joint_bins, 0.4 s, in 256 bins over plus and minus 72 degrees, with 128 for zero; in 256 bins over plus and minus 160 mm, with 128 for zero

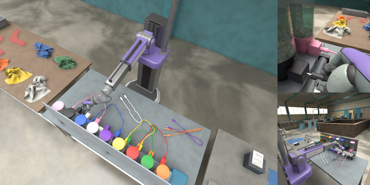R joints -3 83 213 -44 -62 117, 856 -67 154, 51 1 -86, 2 -100 0, 0, tips 18 37 122, 15 65 123, 7 32 72, -8 29 65, -17 31 57. Torso joints 704. Base. Camera 1140 566 1309, -50 -26 -83, -54 84 6

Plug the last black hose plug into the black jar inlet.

129 127 120 127 133 129 0 127 127 128 128 130 128 128 129 132 128 128 132 128 128 131 128 128 128 128
